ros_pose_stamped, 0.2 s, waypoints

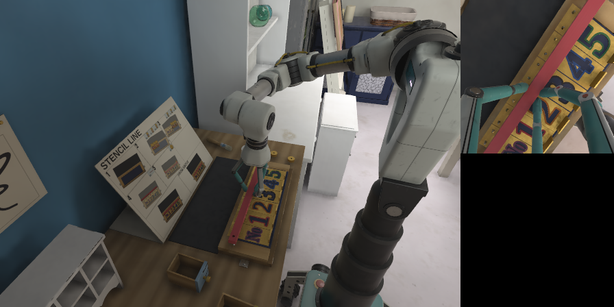R 376 -5 62, 4 -10 -99, -99 -17 -3, 16, tips 0 -23 199, 5 6 198, -11 6 197. Base. Camera 176 634 716, 32 -73 -60, -92 -39 -2
pose: {position: {x: 0.3758, y: -0.0053, z: 0.0624}, orientation: {x: 0.763, y: -0.644, z: 0.047, w: 0.023}}
gripper: {position: 0.0163}
thumb: {thumb_x: 0.0000, thumb_y: -0.0232, thumb_z: 0.1990}
index: {index_x: 0.0055, index_y: 0.0063, index_z: 0.1981}
middle: {middle_x: -0.0106, middle_y: 0.0060, middle_z: 0.1974}
base: {forward: 0.0000, left: 0.0000, turn_left: 0.000}

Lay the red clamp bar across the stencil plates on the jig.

pose: {position: {x: 0.3754, y: -0.0049, z: 0.0492}, orientation: {x: 0.760, y: -0.647, z: 0.053, w: 0.026}}
gripper: {position: 0.0009}
thumb: {thumb_x: 0.0000, thumb_y: -0.0150, thumb_z: 0.1973}
index: {index_x: 0.0041, index_y: -0.0037, index_z: 0.1960}
middle: {middle_x: -0.0119, middle_y: 0.0031, middle_z: 0.1973}
base: {forward: 0.0000, left: -0.0003, turn_left: 0.000}
